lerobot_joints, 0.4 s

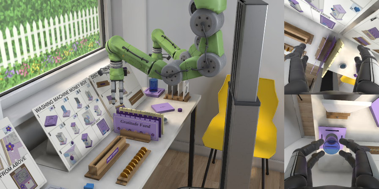R joints 47 -14 47 79 56 -142 -71, 345 -478 132, 3 -1 -100, 19 98 -1, 37, tips 18 -26 147, 18 27 147, -18 28 147, -18 -28 147. L joints -19 -10 66 58 117 151 -124, 484 60 201, 0 0 -100, 18 -98 0, 126, tips 18 74 147, 18 -74 147, -18 -74 147, -18 74 147. Torso joints 786. Base. Camera 157 1512 812, 13 -92 -38, -99 -14 -1
{"right_j1.pos": 47.2, "right_j2.pos": -14.4, "right_j3.pos": 47.2, "right_j4.pos": 78.6, "right_j5.pos": 56.0, "right_j6.pos": -141.8, "right_j7.pos": -70.6, "right_grip.pos": 30, "right_thumb_x.pos": 18.2, "right_thumb_y.pos": -26.3, "right_thumb_z.pos": 146.6, "right_index_x.pos": 18.4, "right_index_y.pos": 26.9, "right_index_z.pos": 147.0, "right_middle_x.pos": -18.4, "right_middle_y.pos": 27.8, "right_middle_z.pos": 146.7, "right_ring_x.pos": -18.4, "right_ring_y.pos": -27.7, "right_ring_z.pos": 146.7, "left_j1.pos": -18.6, "left_j2.pos": -9.9, "left_j3.pos": 65.9, "left_j4.pos": 57.9, "left_j5.pos": 117.3, "left_j6.pos": 151.2, "left_j7.pos": -123.9, "left_grip.pos": 100, "left_thumb_x.pos": 18.4, "left_thumb_y.pos": 74.0, "left_thumb_z.pos": 146.6, "left_index_x.pos": 18.4, "left_index_y.pos": -74.0, "left_index_z.pos": 146.5, "left_middle_x.pos": -18.4, "left_middle_y.pos": -74.1, "left_middle_z.pos": 146.5, "left_ring_x.pos": -18.4, "left_ring_y.pos": 74.1, "left_ring_z.pos": 146.5, "t1.pos": 785.5, "forward.pos": 0.0, "left.pos": 0.0, "turn_left.pos": 0.0}

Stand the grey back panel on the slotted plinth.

{"right_j1.pos": 49.6, "right_j2.pos": -28.5, "right_j3.pos": 64.3, "right_j4.pos": 77.3, "right_j5.pos": 60.2, "right_j6.pos": -147.8, "right_j7.pos": -38.1, "right_grip.pos": 11, "right_thumb_x.pos": 18.2, "right_thumb_y.pos": -12.1, "right_thumb_z.pos": 142.9, "right_index_x.pos": 18.4, "right_index_y.pos": 8.3, "right_index_z.pos": 140.8, "right_middle_x.pos": -18.4, "right_middle_y.pos": 8.1, "right_middle_z.pos": 140.7, "right_ring_x.pos": -18.4, "right_ring_y.pos": -8.1, "right_ring_z.pos": 140.8, "left_j1.pos": -18.6, "left_j2.pos": -9.8, "left_j3.pos": 65.9, "left_j4.pos": 57.9, "left_j5.pos": 117.3, "left_j6.pos": 151.1, "left_j7.pos": -123.9, "left_grip.pos": 100, "left_thumb_x.pos": 18.4, "left_thumb_y.pos": 74.0, "left_thumb_z.pos": 146.6, "left_index_x.pos": 18.4, "left_index_y.pos": -74.1, "left_index_z.pos": 146.5, "left_middle_x.pos": -18.4, "left_middle_y.pos": -74.1, "left_middle_z.pos": 146.5, "left_ring_x.pos": -18.4, "left_ring_y.pos": 74.1, "left_ring_z.pos": 146.5, "t1.pos": 785.5, "forward.pos": -0.1, "left.pos": 0.1, "turn_left.pos": 0.0}
